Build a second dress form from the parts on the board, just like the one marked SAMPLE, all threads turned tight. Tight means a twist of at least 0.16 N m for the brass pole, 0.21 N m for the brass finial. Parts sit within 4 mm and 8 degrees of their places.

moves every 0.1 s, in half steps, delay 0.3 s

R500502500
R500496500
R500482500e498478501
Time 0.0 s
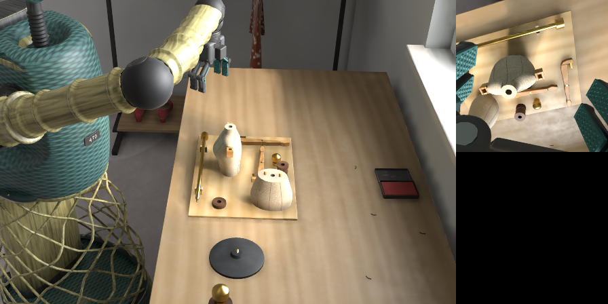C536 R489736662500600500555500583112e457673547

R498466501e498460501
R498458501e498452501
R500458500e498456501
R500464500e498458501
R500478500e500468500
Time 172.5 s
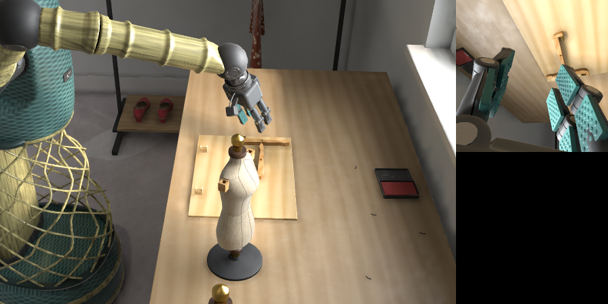C536 R520731600530589534424500565050e391640553

R515608575518468491500
R515608575518468491500
R515608575519468493500
R515606573519468494500
R513606573520468496500
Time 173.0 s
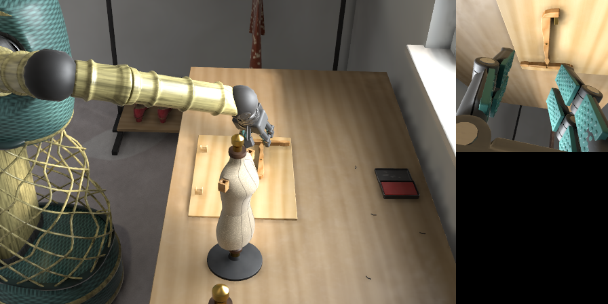C536 R525758621523579557408500538050e406667545

R512600569520472496500
R510584557516476497500e542608521
R507560540512484499500e524598512
R504534520508492498500e507560502
Re499520498
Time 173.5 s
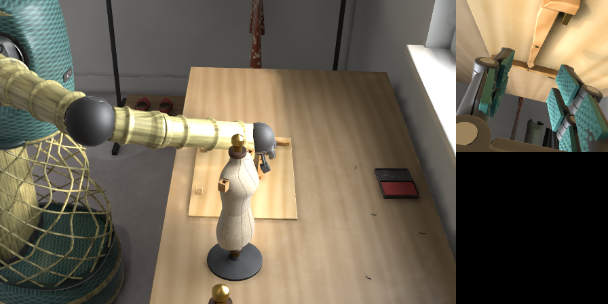C536 R528785640507568573401499510050e423699549

R499502502
hold
hold
hold
hold
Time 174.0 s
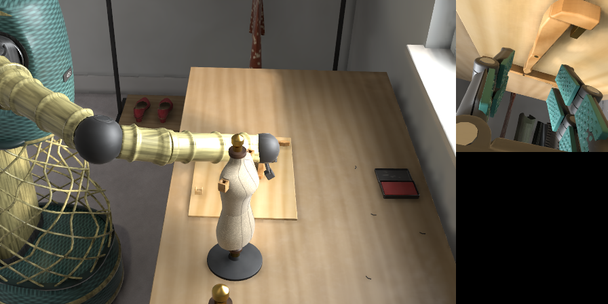C536 R529791644503564577400500504050e426713551

R500502500
hold
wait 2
R497516520498498501495e503516503
R499532538
R500538542
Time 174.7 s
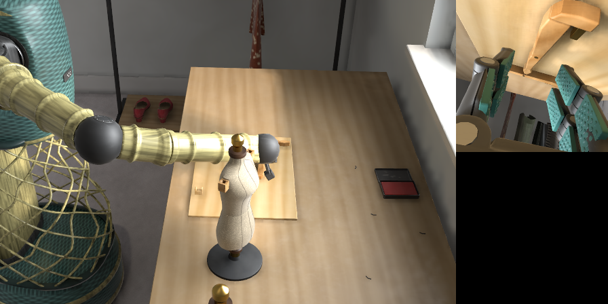C536 R529791644503564577400500504050e426713551

R502530535
R500516521
Re494538493
hold
hold
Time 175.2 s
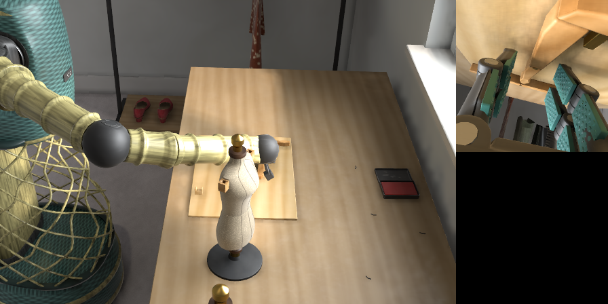C536 R529798652502565576400500503045e429718554

hold
hold
hold
R500502500500500500460
R500502500500500500460
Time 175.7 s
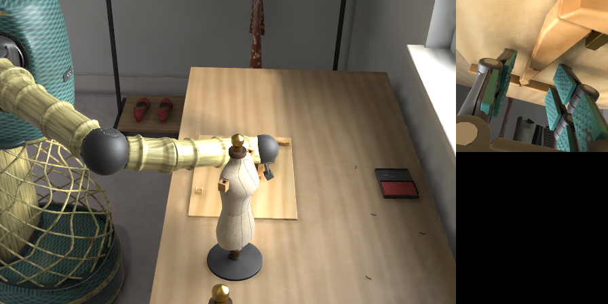C536 R529798652502565576400500503045e428723553

R499502502500500500460
R501502502500500500473
R500502500
hold
hold
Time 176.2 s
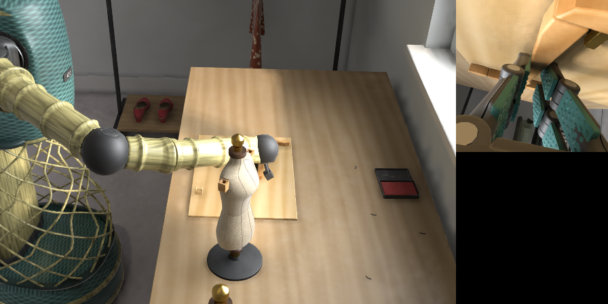C536 R529798652502565576400500503015e428723553

hold
R500478500
R499450496498498499500
R495428483487490500500
R489422464475482501500
R487426439458472498500
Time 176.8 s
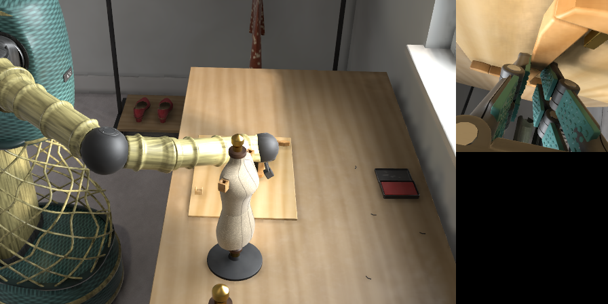C536 R529795652502565576400500503015e428722553

R482432418444464493500
R481432406438460489500
R481432406438458487500
R482432403436458481500
R482432403439458476500
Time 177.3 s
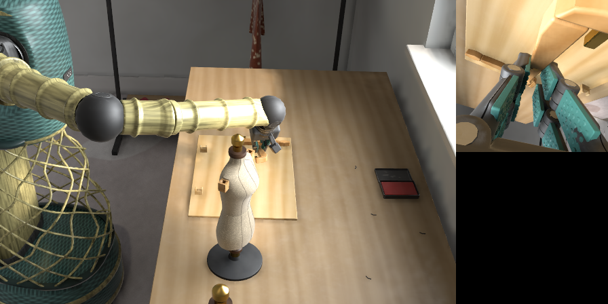C536 R526775637491586550402502480015e428699554

R483432405442458473500
R483432405445458468500
R485432406448460463500e425428470
R485430406450460458500
R485432404456460457500
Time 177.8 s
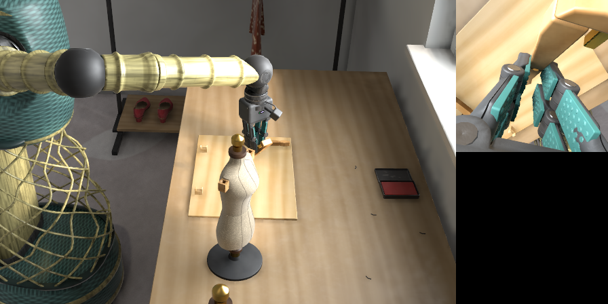C536 R521756611504600496418501443015e419671556

R485438404462462457500
R486462410473472466500
R489486420483482478500
R494504435491492490500
R497510453496498495500
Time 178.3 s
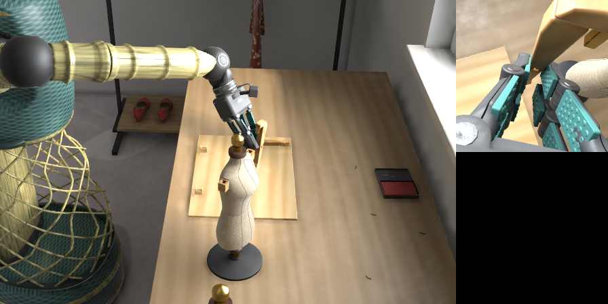C536 R517739585547582468444501417015e395658543

R497508476
hold
hold
hold
hold
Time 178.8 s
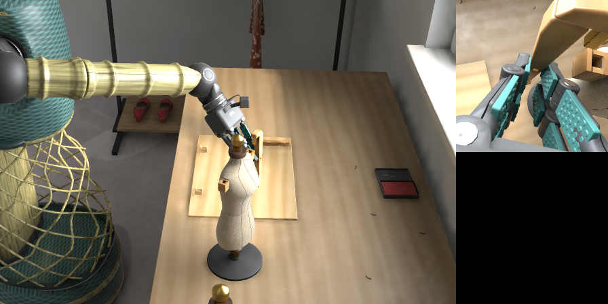C536 R516739572555576467448500414015e384662534

hold
R501500502
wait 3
R498502501500498500500
R495504497
R492504494502498499500
R492504494502498499500
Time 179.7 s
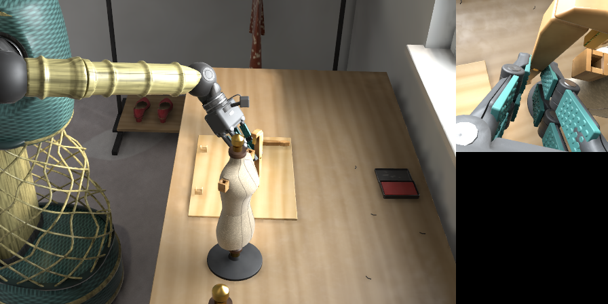C536 R516739572555576467448500414015e384662534

R492504494502496499500
R494506493
R494506493502498499500
R494508495502498499500
R494508495
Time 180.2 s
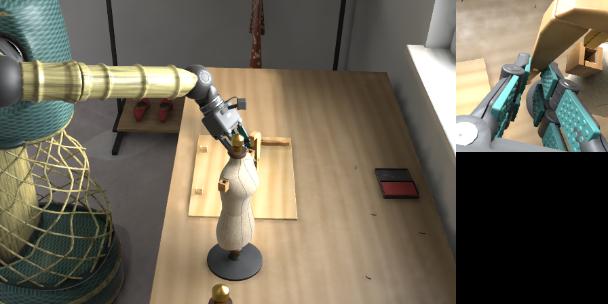C536 R514740571556577469450501413015e381663532

R498510499
R499512502
R499512502
R500512500
R500512500
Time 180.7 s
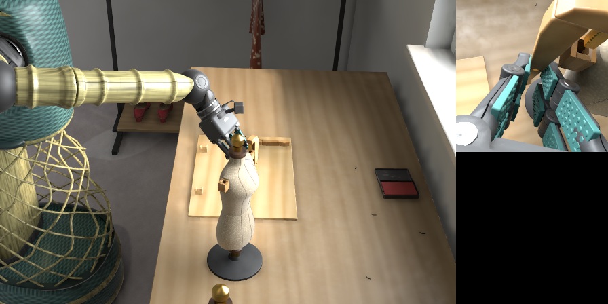C536 R513741569557577471452503412015e379665530

R501512502
R501512502
R501512502
R499512502
R498514501
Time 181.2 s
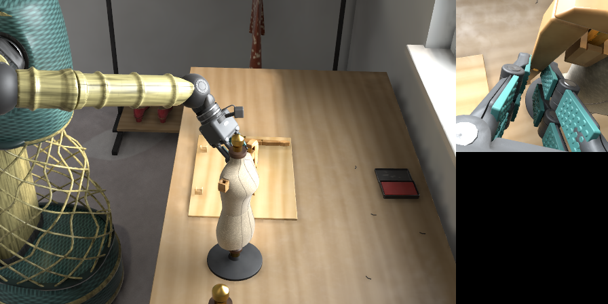C536 R513744569557577471452502413015e379666530

R500514500
R501510502
hold
hold
R500502500500500500500
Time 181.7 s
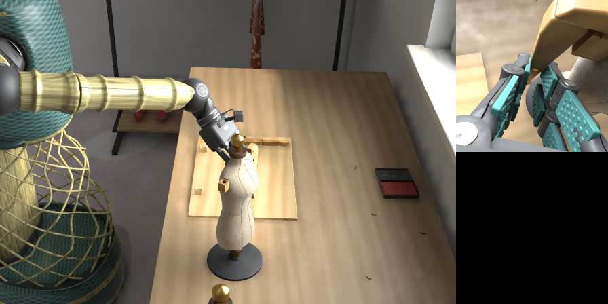C536 R513747569557577470452502413015e380667530

hold
R501502502
hold
R501502502500500500510
hold
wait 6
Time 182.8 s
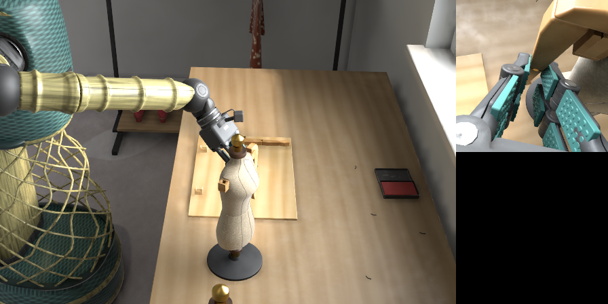C536 R513747569557576470451502413021e380667530

R486486508
R472470517
R465456523
R469452530
R479462535
R490472536
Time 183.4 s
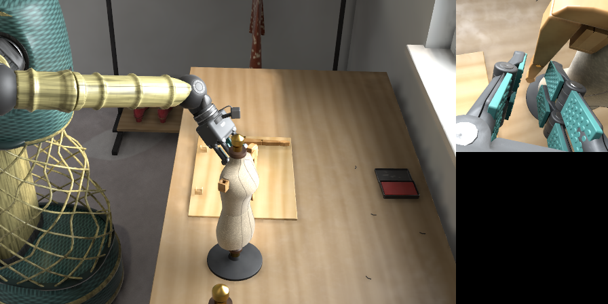C536 R510744570557576470452502413025e377666529

R497484524
hold
hold
hold
hold
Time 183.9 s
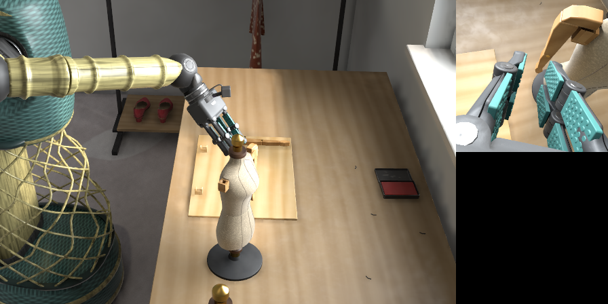C536 R505735578557576470452502413025e375661531

R501494502e498494499
R501482502e498482499
R501470502e498466499
R499460502e496456499
R499450502e494452500
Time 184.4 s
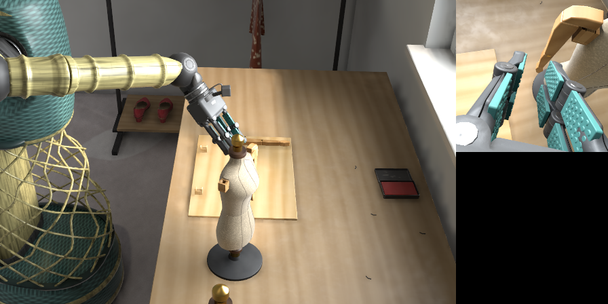C536 R505734578557576470452502413025e375661531

R500452500e494454502
R500460500e496458501
R501468502e498462501
R501470502e498462499
R501466502e498460499
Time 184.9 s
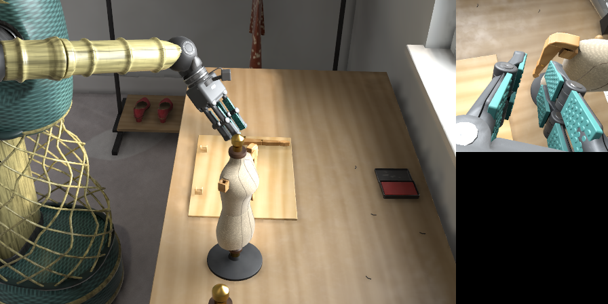C536 R505722578557576470452503413025e375650531

R498462501e496458499
R498464501e496458499
R501462502e498458501
R501464502e498458501
R501464502e498460501
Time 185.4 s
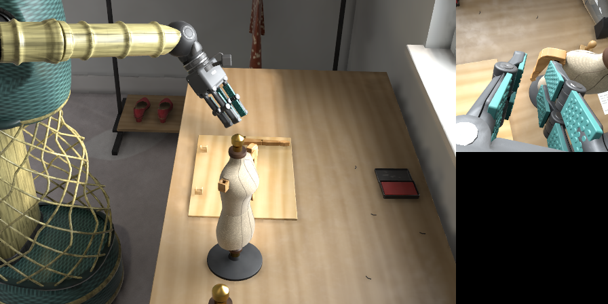C536 R505712578557576470452502413025e375640531

R501464502e498460499
R501464502e498458499
R500472500e498460499
R498482501e499470498
Re498484499
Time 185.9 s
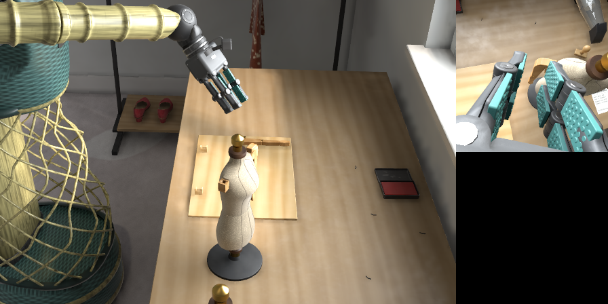C536 R505702579557576470452502413025e375630531

R501500502
hold
hold
hold
B502500502
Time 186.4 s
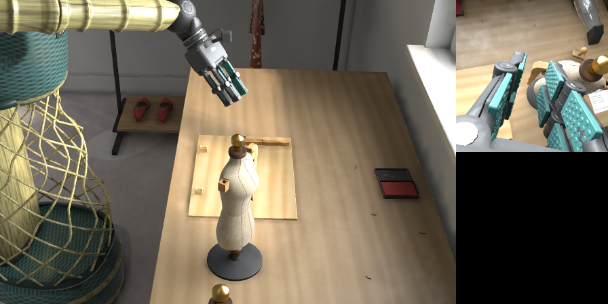C536 R505698578557576470452502413025e375624531

B510500513
B523501531
R512508505501498502500 B535501546
B542502553
R506504507 B544502557
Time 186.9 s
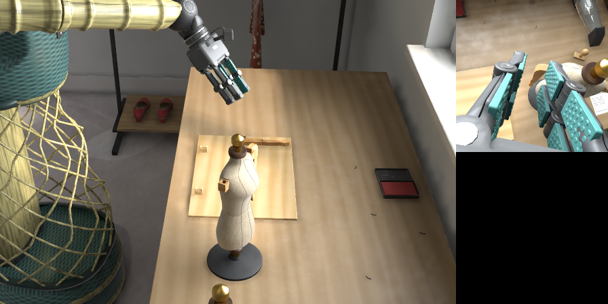C536 R507696581558576471453503412025e380624531

B540502551
B530501538
R493496498 B517500522
hold
R488494495
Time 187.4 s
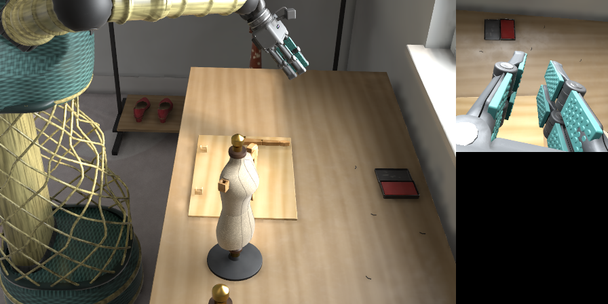C536 R550698618562577484472503404025e433624543

hold
hold
hold
hold
hold
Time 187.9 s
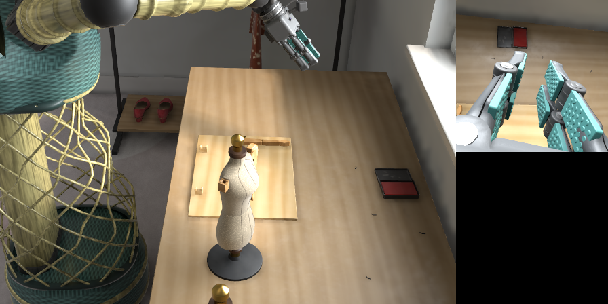C536 R555697625563577486476503403025e442624546

hold
hold
R499506502501496502520
R491520513500482508500
R484538525501464516500
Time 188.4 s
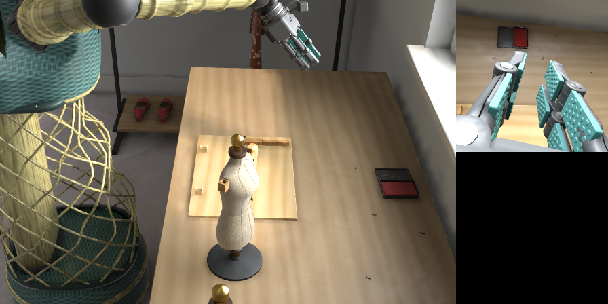C536 R556697625563577486476503403025e442624546

R480554533500448523500
R478562538500438527500
R476568540496434530500
R476568540492432529500
R475568543487432529500
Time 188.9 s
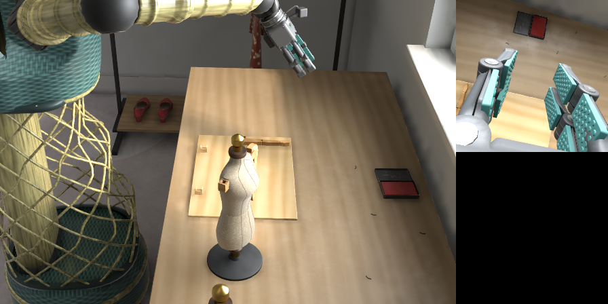C536 R553704630555583501500501400045e442627544

R472568541484432525500e550524529
R472568539480434525500e557522538
R474568539477434521500
R476566540474434518500
R476568538472434517500
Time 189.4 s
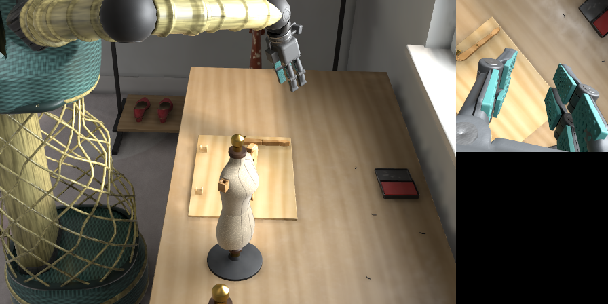C536 R546722640524595518559501419045e451634548

R474566539470434513500
R476566538469434509500
R477566536468436503500
R477566536466436499500
R478564538468436497500
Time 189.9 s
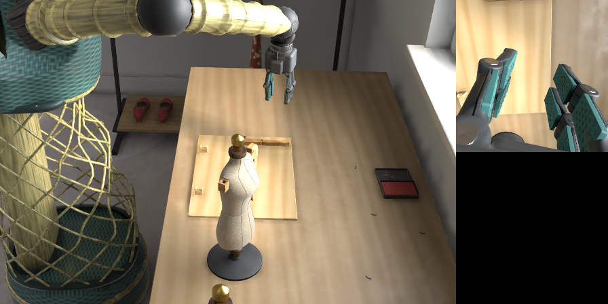C536 R539740650500600500595500470045e469636565

R478564538469436492500
R478566538469434488500
R478566538471434486500
R478564540474436481500e532506574
R478564540477434478500
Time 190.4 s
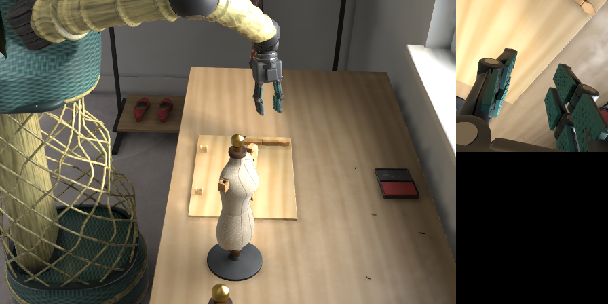C536 R533758660510596472595499531045e483636587

R480564539481434476500
R480564539482436474500
R478566540485436471500e526540555
R480562539490438472500e522550541
R483554534495446474500e518548526
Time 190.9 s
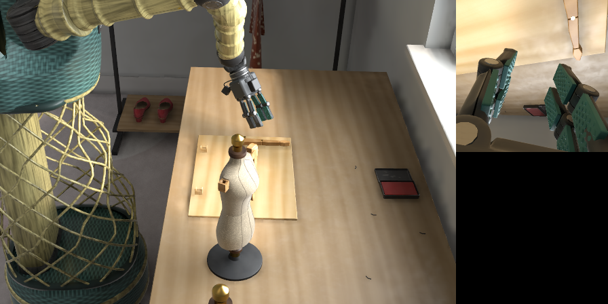C536 R528775670546583468558500582045e492639609

R485542527498456478500
R490524515500474487500
R495510506
hold
hold
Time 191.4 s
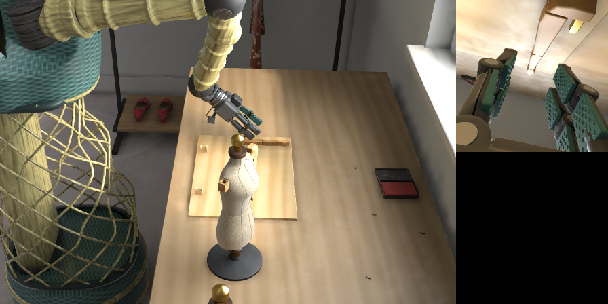C536 R523790680575566494508500600045e499652621

hold
hold
R513508496
R527518494499500498500
R533524492
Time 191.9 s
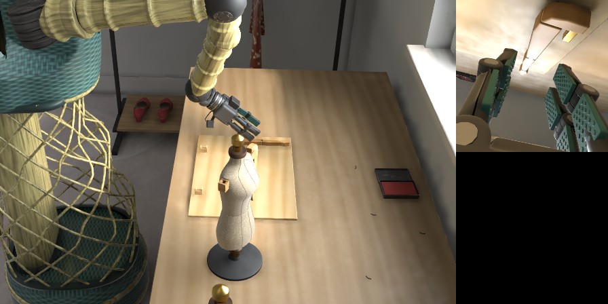C536 R522791681576565497504500600045e499654621

R532526495
R529522498
R521518500
R512510499
hold
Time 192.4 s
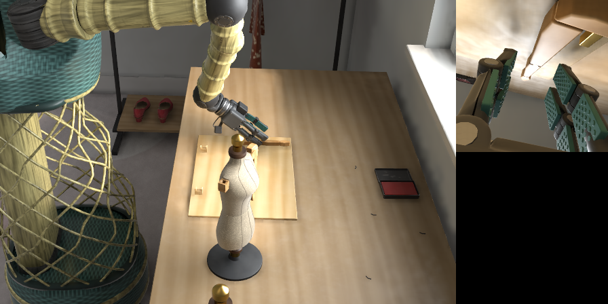C536 R529796679577564497504500600045e499656621

hold
hold
R501502502500498500460
R501502502500498500460
R500502500500500500460
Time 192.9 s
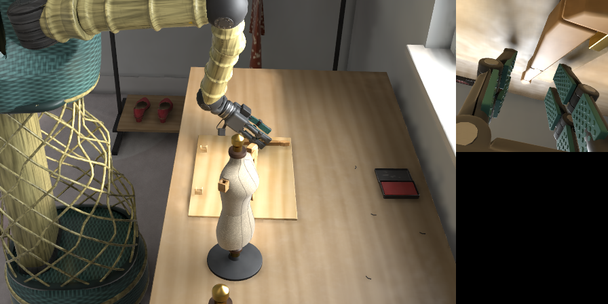C536 R532798679577564497504500600045e500658621

R498502501500502500479
hold
hold
R500502500
hold
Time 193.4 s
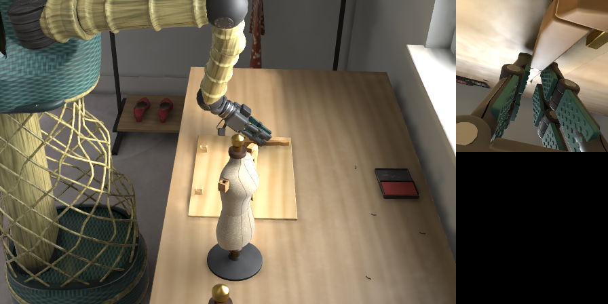C536 R532798679577564497504500600015e500658621

hold
R500478500e493474492
R503452495499500502500e486446481
R507436475500500506500
R514436448500504513500
R524450418502506520500
R533464397501508525500e449416419
R536472387501508527500
